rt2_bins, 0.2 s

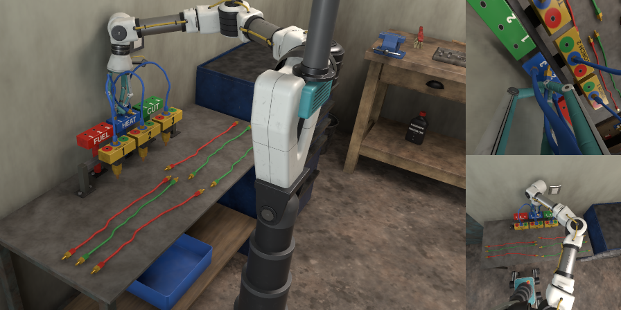R 699 -208 187, -1 11 -99, -41 90 10, 18, tips 0 9 197, -5 -19 194, 16 6 196. Base. Camera -289 876 929, 38 -76 -53, -87 -49 8

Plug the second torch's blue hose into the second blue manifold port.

0 129 129 125 128 128 128 252 128 128 128 128 128 128 128 128 128 128 128 128
